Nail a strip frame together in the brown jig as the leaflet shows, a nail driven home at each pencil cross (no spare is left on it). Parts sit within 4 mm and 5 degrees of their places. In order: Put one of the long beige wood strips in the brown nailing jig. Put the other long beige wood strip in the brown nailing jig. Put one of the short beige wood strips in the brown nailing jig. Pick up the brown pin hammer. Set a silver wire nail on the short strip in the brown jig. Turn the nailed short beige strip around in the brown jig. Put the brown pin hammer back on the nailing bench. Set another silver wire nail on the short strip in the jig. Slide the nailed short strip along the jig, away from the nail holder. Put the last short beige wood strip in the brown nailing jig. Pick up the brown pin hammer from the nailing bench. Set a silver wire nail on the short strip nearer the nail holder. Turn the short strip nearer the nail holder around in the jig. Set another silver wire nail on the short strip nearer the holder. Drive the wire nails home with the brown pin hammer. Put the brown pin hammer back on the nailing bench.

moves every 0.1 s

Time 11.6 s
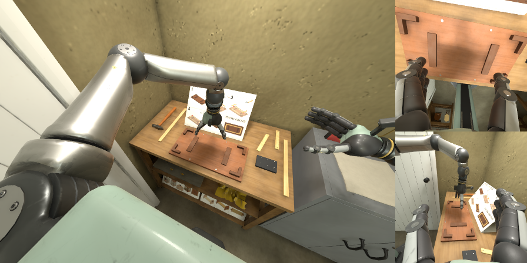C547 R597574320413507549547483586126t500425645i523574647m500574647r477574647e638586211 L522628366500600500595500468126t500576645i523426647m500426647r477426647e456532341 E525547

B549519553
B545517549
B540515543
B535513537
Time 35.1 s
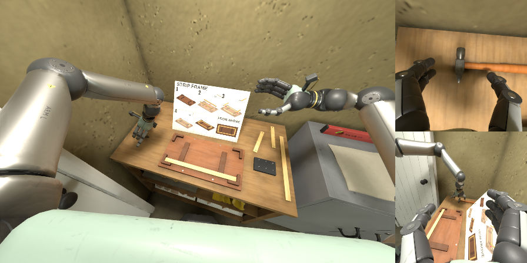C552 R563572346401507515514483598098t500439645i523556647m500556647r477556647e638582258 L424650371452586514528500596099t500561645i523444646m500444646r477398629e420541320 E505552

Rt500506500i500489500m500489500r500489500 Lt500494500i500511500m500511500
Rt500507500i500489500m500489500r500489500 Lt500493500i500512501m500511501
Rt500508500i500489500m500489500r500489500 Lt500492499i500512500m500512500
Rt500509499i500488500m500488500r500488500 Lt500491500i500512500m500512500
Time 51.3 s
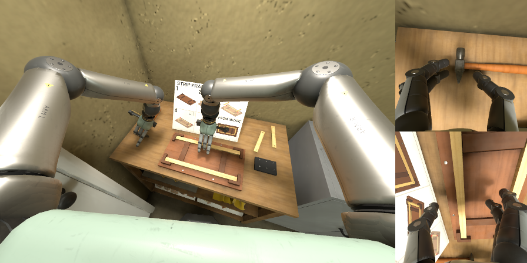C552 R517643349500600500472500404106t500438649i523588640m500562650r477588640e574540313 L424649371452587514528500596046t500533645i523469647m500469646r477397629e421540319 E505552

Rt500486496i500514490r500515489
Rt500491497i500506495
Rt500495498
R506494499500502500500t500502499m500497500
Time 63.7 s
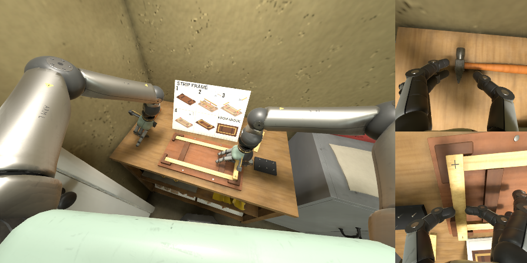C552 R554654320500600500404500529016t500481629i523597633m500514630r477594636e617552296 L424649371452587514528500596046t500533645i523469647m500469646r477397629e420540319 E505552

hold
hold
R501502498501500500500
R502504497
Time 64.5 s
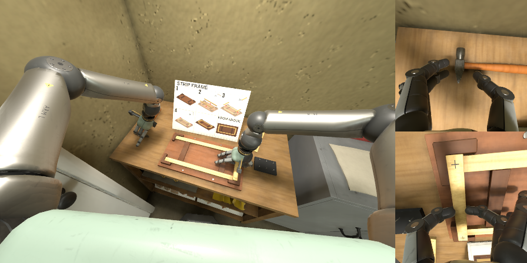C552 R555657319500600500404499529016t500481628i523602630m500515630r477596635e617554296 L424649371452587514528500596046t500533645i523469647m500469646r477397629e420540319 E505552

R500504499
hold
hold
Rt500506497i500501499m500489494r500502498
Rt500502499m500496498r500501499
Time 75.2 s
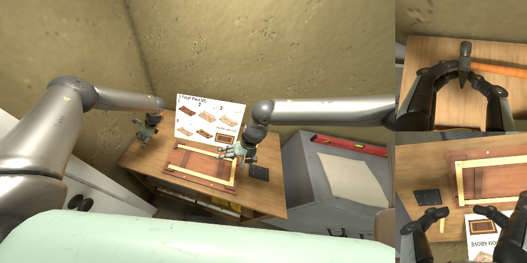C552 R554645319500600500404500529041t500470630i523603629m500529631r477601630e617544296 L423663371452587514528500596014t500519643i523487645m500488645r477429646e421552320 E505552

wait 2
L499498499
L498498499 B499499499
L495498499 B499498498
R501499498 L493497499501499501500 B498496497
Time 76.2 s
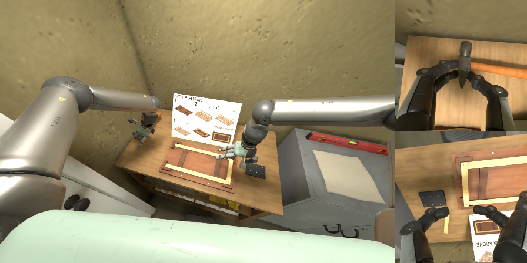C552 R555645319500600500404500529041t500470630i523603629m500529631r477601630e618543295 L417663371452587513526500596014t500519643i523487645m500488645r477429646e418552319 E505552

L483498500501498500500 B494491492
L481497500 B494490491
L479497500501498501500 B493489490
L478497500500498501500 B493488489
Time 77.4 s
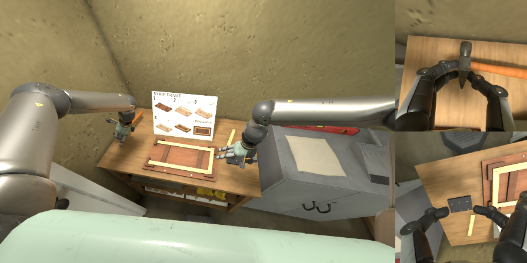C552 R555645319500600500404500529041t500470630i523603629m500529631r477601630e618543296 L386663372450586508517500599014t500519643i523487645m500488645r477429646e405552313 E505552

L475497498501497500500 B492486488
L475498498 B492486488
L475498497501498501500 B491487488
L477497497500498501500e499504500 B492488488
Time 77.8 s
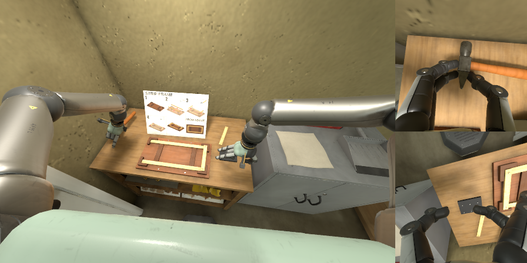C552 R555645319500600500404500529041t500470630i523603629m500529631r477601630e618543295 L375663371450586507513500599014t500519643i523487645m500488645r477429646e401553310 E505552

L478497497500498500500e500502500 B493488489
L479498498501498500500 B493488490
L481498497501498500500 B493489491
L483498497501498500500 B494491491
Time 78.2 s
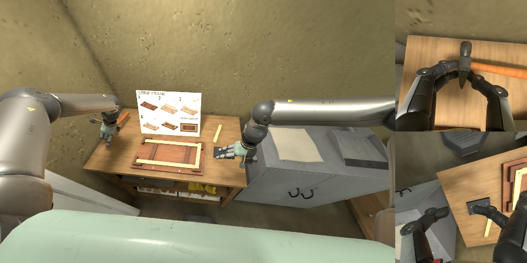C552 R555645319500600500404500529041t500470630i523603629m500529631r477601630e618543295 L365663371450587505510500599014t500519643i523487645m500488645r477429646e399554309 E505552

L484497496 B494492492
L487498497500499501500 B495493493
L489497498500499501500 B496494495
L492498498 B497495496
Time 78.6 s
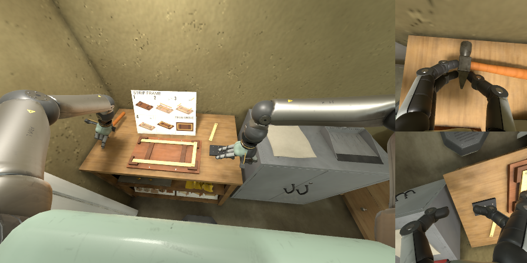C552 R555644319500600501404500529041t500470630i523603629m500529631r477601630e618543296 L359663370450586504508500600014t500519643i523487645m500488645r477429646e398555309 E505552

L493498498501499500500 B498496496
L496498498 B498497497
hold
L500497498
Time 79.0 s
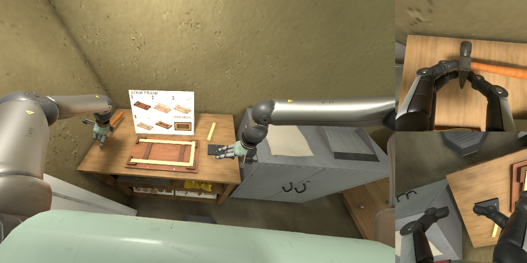C552 R555645319500600500404500529041t500470630i523603629m500529631r477601630e618543296 L357663370450587504507500600014t500519643i523487645m500488645r477429646e397555308 E505552

hold
hold
hold
hold
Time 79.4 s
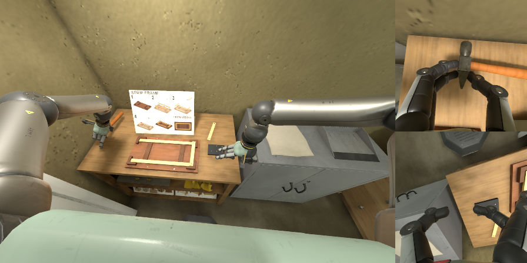C552 R555644319500600500404500529041t500470630i523603629m500529631r477601630e618543296 L357663370450587504507500600014t500519643i523487645m500488645r477429646e398555308 E505552

hold
hold
R497501499500501501500
R492503499500502503500
R486505498500503506500
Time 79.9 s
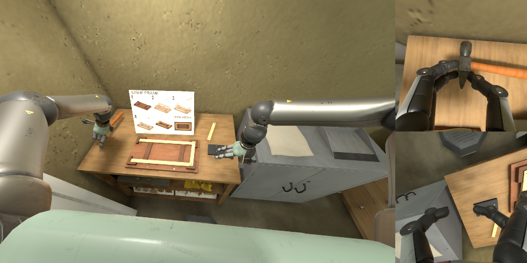C552 R553645319498600500405498530041t500470630i523603629m500529631r477601630e618544296 L357663370450587504507500600014t500519643i523487645m500488645r477429646e398555308 E505552

R480507498499504509500
R475508498499506510500r500502498e501520499 Le503502502
R470509498499508512500e500526499
R465509499498510514500e502527497
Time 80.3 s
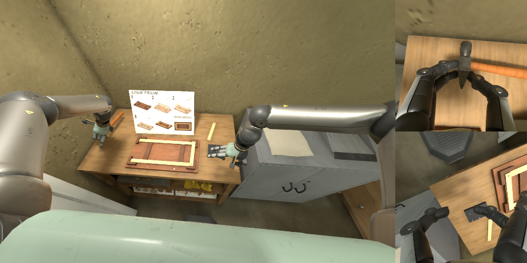C552 R541649319483599499409485539041t500470630i523603629m500529631r477601631e618552296 L357663370450587504507500600014t500519643i523487645m500488645r477429646e398555308 E505552

R462508500498511516500e501528496
R460507501497513518500e501531494
R460505504497516519500e504533490
R461503506496518519500e503536488
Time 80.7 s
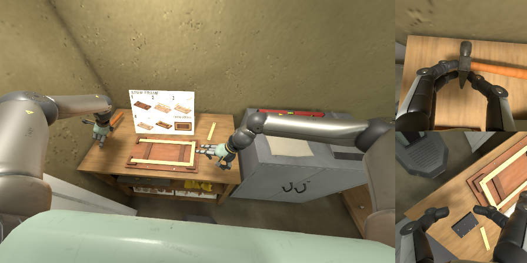C552 R524652320460591501424466556041t500470630i523603629m500529631r477601631e619565293 L357663370450587504507500600014t500519643i523487645m500488645r477429646e398555308 E505552

R463501509496519520500e502537486
R468500512495520520500e503536483
R473500516494523521500e503537479
R480500519494524520500e503536477
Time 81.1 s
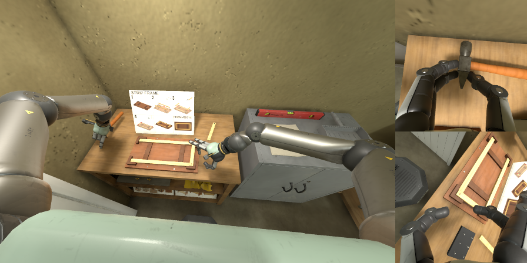C552 R508652326437577509457455578041t500470630i523603629m500529631r477601631e620580286 L357663370450587504507500600014t500519643i523487645m500488645r477429646e398555308 E505552

R488502522494525519500e502536474
R496503524494525518500e502534473
R505505525493526517500e502531471
R513507525493527516500e502529469
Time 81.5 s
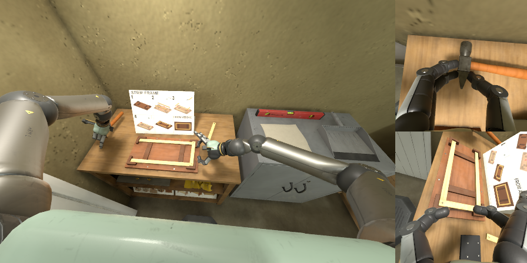C552 R505653337425560528500458591041t500470630i523603629m500529631r477601631e621594275 L357663370450587504507500600014t500519643i523487645m500488645r477429646e398555308 E505552

R520510524494527515500e502526468
R527513522494525513500e501523469
R532515519494524511500e500520470
R535516515495523510500e500517471
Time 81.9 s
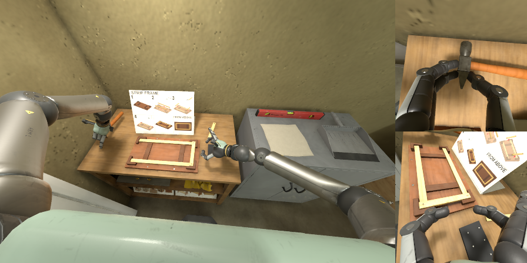C552 R516659348430550550542472586041t500470630i523603629m500529631r477601631e622604262 L357663370450587504507500600014t500519643i523487645m500488645r477429646e398555308 E505552

R536517512496522509500e500514473
R537517509496520507500e500512475
R536516505496518506500e500510478
R534515503497516505500e500508480
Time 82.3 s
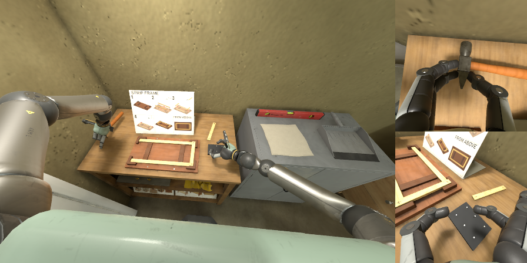C552 R531666353442547566568484572041t500470630i523603629m500529631r477601631e622609250 L357663370450587504507500600014t500519643i523487645m500488645r477429646e398555308 E505552

R529513501498513504500e499506484
R524511500498511503500e499505487
R519508499499508502500e499504491
R512504498500505501500e499503494
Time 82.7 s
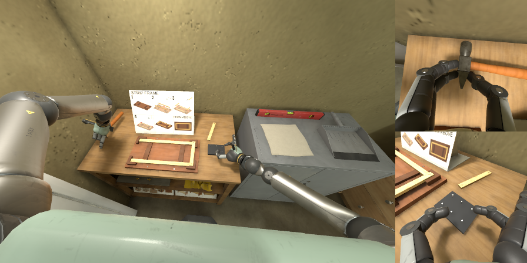C552 R542671354451547573579489560041t500470630i523603629m500529631r477601631e623611244 L357663370450587504507500600014t500519643i523487645m500488645r477429646e398555308 E505552

R506501499
hold
R500499499500500500500
hold
hold
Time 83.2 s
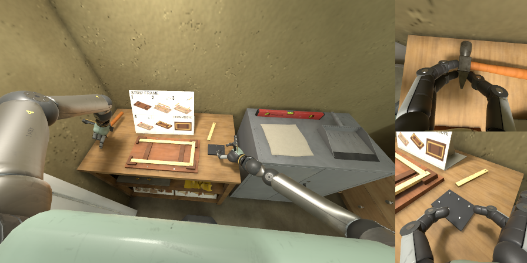C552 R544671354452547574581490558041t500470630i523603629m500529631r477601631e623611243 L357663370450587504507500600014t500519643i523487645m500488645r477429646e398555308 E505552

R501502499t500504500m500496500r500502498 L511491495500498497500e495498497
R501506499t500508500m500493500 L523484491500495494500e489495494
R501508498t500511500m500490500 L534478488501492493500e485493489
R501508498t500511499m500489500 L541474486502489493500
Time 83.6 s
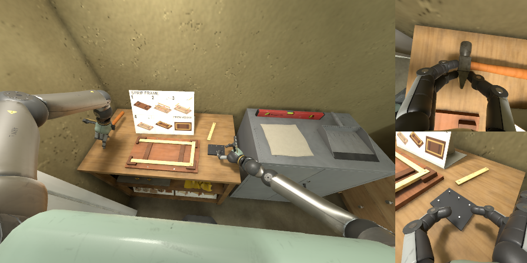C552 R544674354452547574580490558030t500475630i523603629m500523631r477600631e622612243 L366658367456590501500500600014t500519643i523487645m500488645r477429646e393553305 E505552

R501507499t500499499i500499501m500498499r500502498 L544472486504486493500
R502507499t500501498i500496503m500494497r500500499 L546472487506484494500
Rt500497500i500499500m500498500r500502498 L545474488507484496500
Rt500502500i500501499m500496501 L544475489508484497500
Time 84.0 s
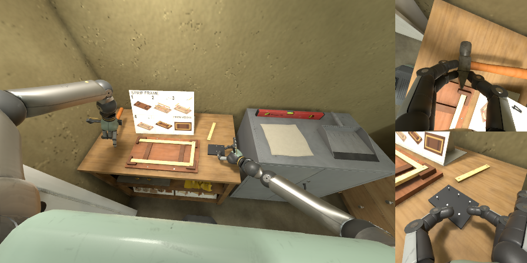C552 R544677354452546574580490558020t500478629i523600631m500517629r477598633e621613243 L384647362464593500479492597014t500519643i523488645m500488645r477429646e388547301 E505552

R500499499t500504500 L543476489509484497500e499484498
Rt500502500m500499500 L543477489511485496500e499482498
Rt500505498i500497503m500494497r500502498 L543478489512487496500e499480497
Rt500501500i500500501m500500499r500503497 L543479488512488495500e498484496
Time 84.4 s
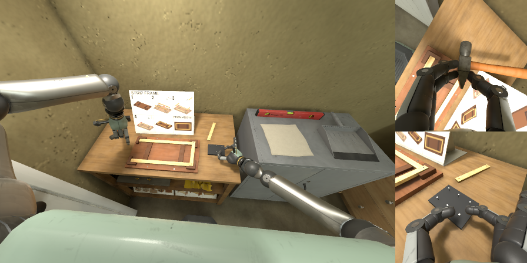C552 R544677354452547574580490558016t500481629i523603629m500514630r477599632e620613243 L402638358469595508458479588014t500519643i523487645m500488645r477429646e386540299 E505552

Rm500499500 L543479489513490493500e496489494
Rt500501501m500503502r500503498 L542480489513492491500e492497491
Rm500502501 L542482489513494489500e489502489
Rr500504496 L540484489512497488500
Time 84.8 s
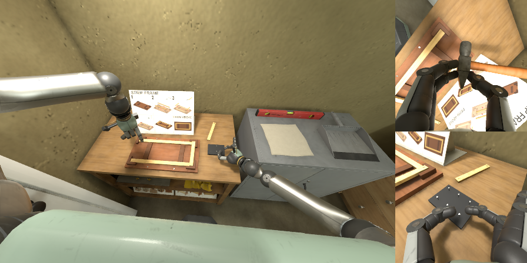C552 R543677354452547574580490558014t500482629i523602630m500514631r477600632e620613243 L421630354480595523444469577014t500519643i523487645m500488645r477429646e382538294 E505552

L536486490511499486500
Rr500502498 L534488490510501485500
L530491490508503484500
L529492491507503483500
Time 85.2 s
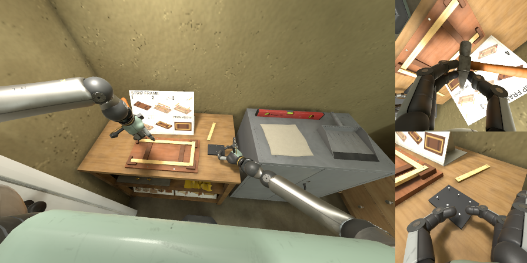C552 R543677354452547574580490558014t500483629i523602630m500515630r477602629e620613244 L436626351501593537438471573013t500519643i523487645m500488645r477429646e375540286 E505552

L526494492506504483500
L524496492505505483500
L522497491504505482500
L521498491504505482500
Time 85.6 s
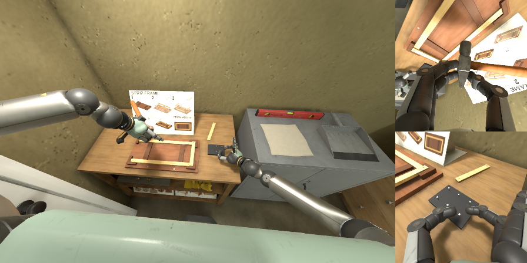C552 R544677354452547574580490558014t500483629i523602630m500515630r477603629e620613244 L447624348526587543436483575013t500519643i523487645m500488645r477429646e368545275 E505552

L520500491504505482500
L520503491503505482500
L519505490503505483500
L519508489503504482500
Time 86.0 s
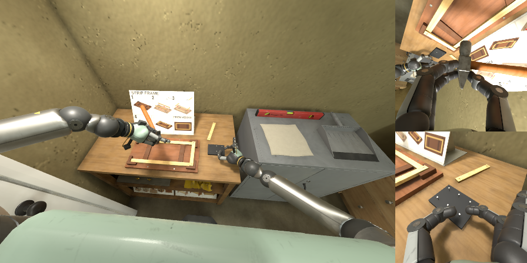C552 R544677354452547574580490558014t500483629i523602630m500515630r477603629e620613244 L456626344550575543439496579013t500519643i523487645m500488645r477429646e365550266 E505552

L520513486503504482500
L518518483503503484500
L514518484502501489500
L509517486502500493500
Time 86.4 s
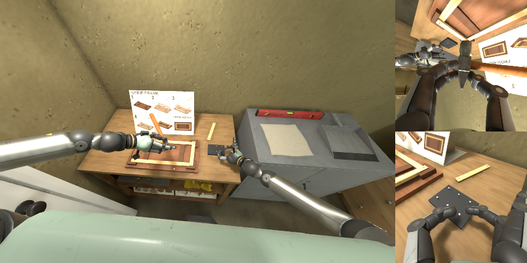C552 R544677354452547574580490558014t500483629i523602630m500515630r477603629e620613244 L464633338567560543442507581013t500519643i523487645m500488645r477429646e364554263 E505552

L505510491
L502503496501500499500
hold
hold
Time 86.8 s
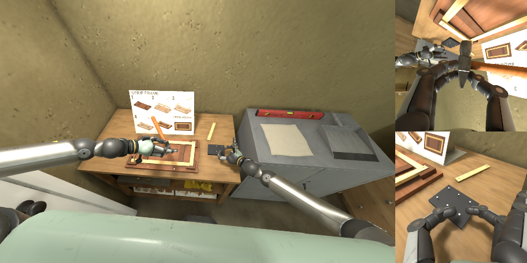C552 R544677354452547574580490558014t500483629i523602630m500515630r477603629e620613244 L466635337569557544442508581013t500519643i523488645m500488645r477429646e364556263 E505552

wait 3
L501499499
hold
hold
L501498498
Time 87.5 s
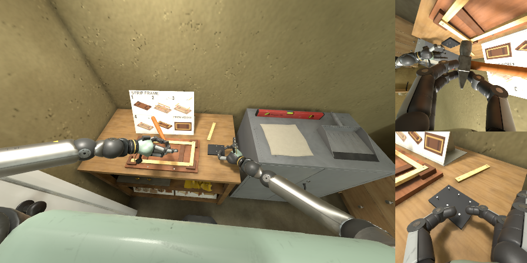C552 R544677354452547574580490558014t500483629i523602630m500515630r477603629e620613244 L466636337569558544442508581013t500519643i523488645m500488645r477429646e364556263 E505552

hold
R500503498
R500508498
R499511498
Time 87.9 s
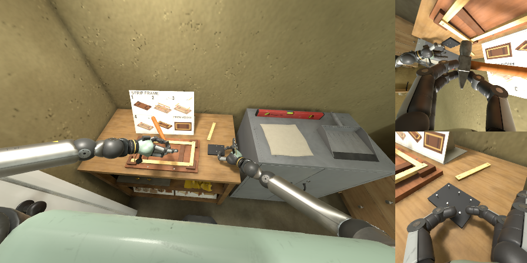C552 R543679354452547574581490558014t500483629i523602630m500515630r477603629e619614244 L466635336569558544442508581013t500519643i523488645m500488645r477429646e364556263 E505552

R499510498
R500509498
R500506499
R501504499
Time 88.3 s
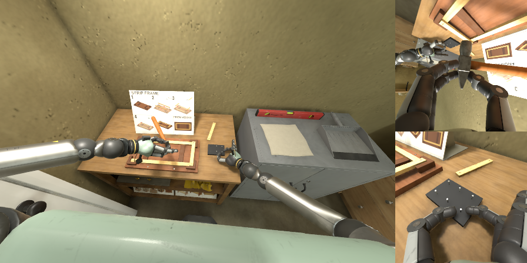C552 R543683354452547574580490558014t500483629i523602630m500515630r477603629e617615244 L466635336569558544442508581013t500519643i523488645m500488645r477429646e364556263 E505552

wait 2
Rt500502499m500498500
Rt500505499m500495500
Rt500505500
Rm500495500
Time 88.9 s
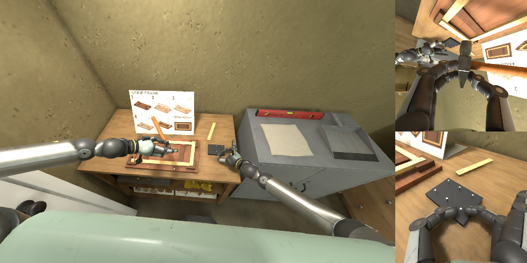C552 R543683354452547574581490558007t500486629i523602630m500511631r477603629e617615244 L466636337569558544442508581013t500519643i523488645m500488645r477429646e364556263 E505552

Rt500504500m500495500
Rt500504500m500495500
Rt500504500m500495500
Rt500504500
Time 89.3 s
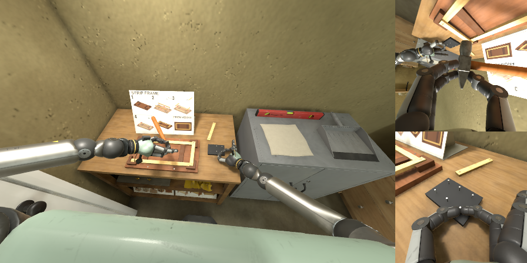C552 R543683354452547574581490558000t500490629i523602630m500506631r477603629e617615244 L466635337569558544442508581013t500519643i523488645m500488645r477429646e364556263 E505552

Rt500504500
Rt500501499m500497498r500499501
Rt500503497i500498501m500493495r500496504
Rt500505495i500495504m500489492r500494505
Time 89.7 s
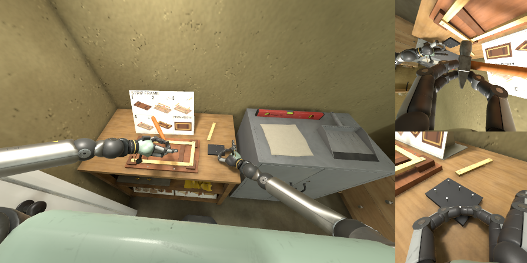C552 R543683354452547574581490558000t500491629i523599632m500505630r477601630e617615244 L466635337569558544442508581013t500519643i523488645m500488645r477429646e364556263 E505552

Rt500505496i500493506m500491494r500494505
Rt500506496i500494505m500490494r500494505
R500499499i500496503r500494505
Ri500496503r500493505
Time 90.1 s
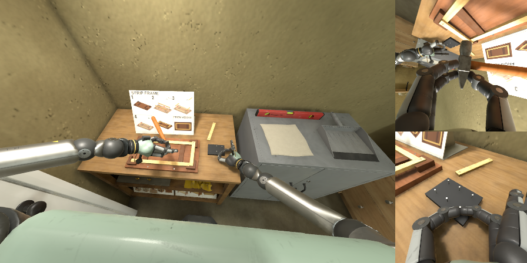C552 R543683354452547574581490558000t500491629i523592638m500505630r477594636e617615244 L466635336569558544442508581013t500519643i523488645m500488645r477429646e364556263 E505552

hold
Ri500503498r500503498
Ri500503498r500504497
Rr500504497
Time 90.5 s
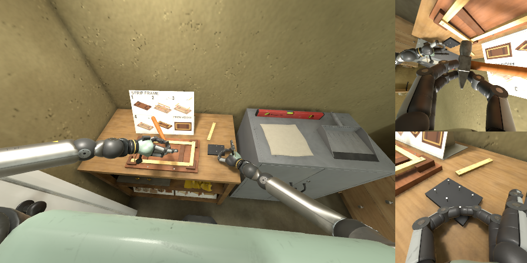C552 R543683354452547574581490558000t500491629i523593638m500505630r477594636e617615244 L466635336569558544442508581013t500519643i523488645m500488645r477429646e364556263 E505552

Ri500503498r500503498
Ri500503498r500503498
Rr500503498
Ri500503498r500503498
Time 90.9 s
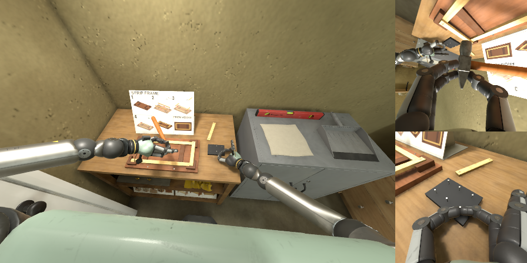C552 R543683354452547574581490558000t500491629i523595635m500505630r477596635e617615244 L466635336569558544442508581013t500519643i523488645m500488645r477429646e364556263 E505552

hold
hold
hold
R500496499
R500493499
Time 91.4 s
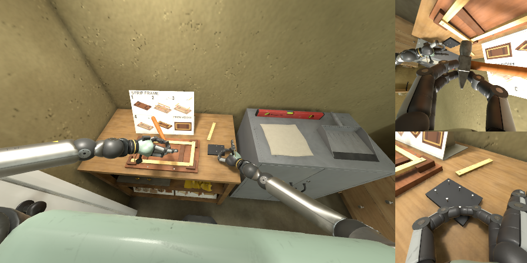C552 R543683354452546574580490558000t500491629i523596635m500504630r477597634e617615244 L466635336569558544442508581013t500519643i523488645m500488645r477429646e364556263 E505552

R500489499
R501488499
R501486499
R501486499
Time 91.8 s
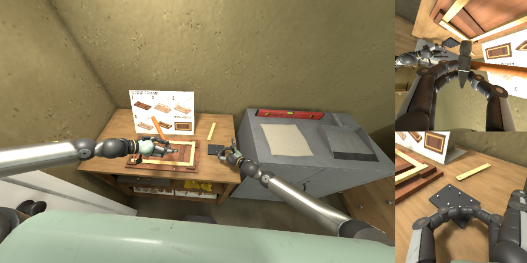C552 R543677354452547574581490558000t500491629i523596635m500504630r477597634e619614243 L466635336569558544442508581013t500519643i523488645m500488645r477429646e364556263 E505552

R501490499
hold
hold
hold
R490494494500502500500
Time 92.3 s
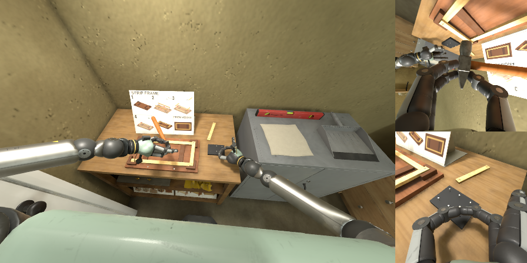C552 R543676354452547574580490558000t500491629i523596635m500504630r477597634e620613243 L466635336569558544442508581013t500519643i523488645m500488645r477429646e364556263 E505552

R479489489500504501500
R467488483501506502500e486513492
R460489480501508502500e479519491
R454491476501509502500e470524488
